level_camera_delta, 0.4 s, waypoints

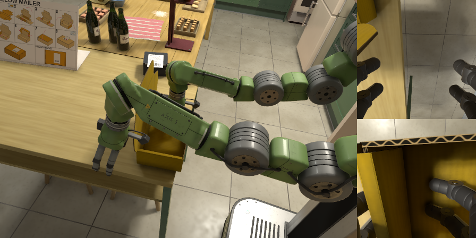R 47 744 740, 0 100 4, -21 4 -98, 39, tips 18 -32 147, 18 23 142, -18 18 143, -18 -30 147. L -146 613 457, -21 98 5, -21 0 -98, 90, tips 18 53 146, 18 -53 147, -18 -52 147, -18 53 146. Base. Camera 1538, 6 70 71, 100 -9 0

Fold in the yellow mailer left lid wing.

R504516500500500499509i500510504m500508503r500502500 L562502501500500493501t500501500i500501500m500500500r500500500 B500500500
